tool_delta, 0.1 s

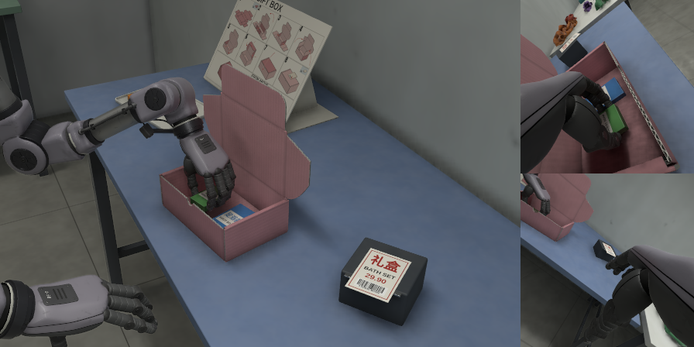R -207 630 583, 26 95 17, 80 -31 51, 96, tips 15 -12 123, 26 105 125, 5 106 125, -16 106 122, -40 102 103. L -118 763 1085, -1 100 0, -68 0 73, 42, tips 15 -17 125, 23 -74 125, 5 -74 125, -13 -73 122, -33 -70 109. Base. Camera 802, 0 54 84, 100 0 0

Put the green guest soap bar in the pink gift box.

R500500500t500500500i500500500m500500500r500500500l500500500 L500500514500500500485t500490499i500504500m500503499r500503500l500500500 B500500500
